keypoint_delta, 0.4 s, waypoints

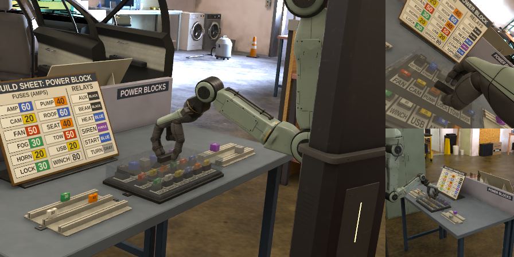R -41 528 1678, -2 100 1, -80 -2 60, 37, tips 20 29 148, 31 84 150, 8 86 150, -13 48 76. Base. Camera 613, 2 25 97, 100 -8 0

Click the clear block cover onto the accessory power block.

R500480501503500497496499503t500499500i500501500m500500500r500500502 B500500500
